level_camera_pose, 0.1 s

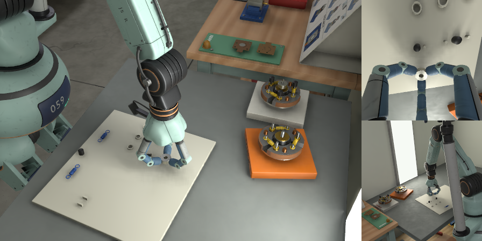R -36 690 626, 0 100 0, 93 0 38, 21, tips 0 -20 132, 16 8 132, -16 9 132. Base. Camera 717, 0 67 74, 100 0 0
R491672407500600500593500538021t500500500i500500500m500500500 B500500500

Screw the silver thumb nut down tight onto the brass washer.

R492666407499600500591501541006t500502499i496497498m503499498
